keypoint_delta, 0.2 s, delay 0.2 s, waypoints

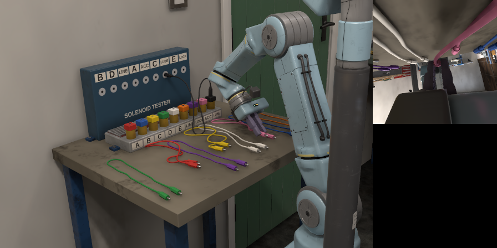R 182 471 1193, 44 72 -53, 77 -1 63, 11. Camera 504, -2 34 94, 100 5 0

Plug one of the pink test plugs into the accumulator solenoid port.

R504455491482525526469523507
